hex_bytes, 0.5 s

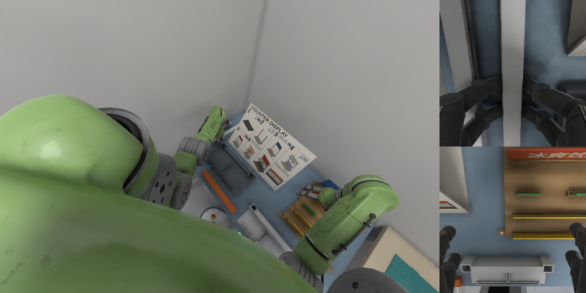R 401 647 87, 0 100 1, 63 1 -78, 126, tips 18 -74 147, 18 74 147, -18 74 147, -18 -74 147. L -19 840 534, -3 100 4, 57 5 -82, 19, tips 18 17 147, 18 -18 147, -18 -18 147, -18 18 147. Base. Camera 846, 0 87 49, 100 0 0

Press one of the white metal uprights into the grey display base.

8017FB8008008008000008008008008008008008008008008008008008028017ED800800800FF38005F867C800AAA593800A9B58680055A596800800800
